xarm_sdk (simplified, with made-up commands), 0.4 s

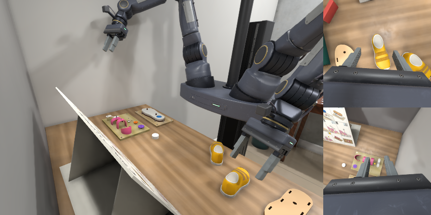R 499 -353 1156, 54 21 -82, 36 -93 0, 35. L 363 306 870, 48 -14 -87, -28 -96 0, 79. Base. Camera 767 447 1173, -55 -75 -37, -81 59 2
right.set_servo_cartesian([499.0, -352.6, 1155.5, -179.8, -35.2, 21.1])
right.set_gripper_position(272)
left.set_servo_cartesian([363.4, 305.9, 869.6, -179.8, -30.0, -16.3])
left.set_gripper_position(613)
base.move(0.0, 0.0, 0.0)

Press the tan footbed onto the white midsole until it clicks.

right.set_servo_cartesian([498.9, -352.6, 1155.6, -179.8, -35.2, 21.1])
left.set_servo_cartesian([332.8, 398.6, 843.4, -180.0, -29.9, -7.8])
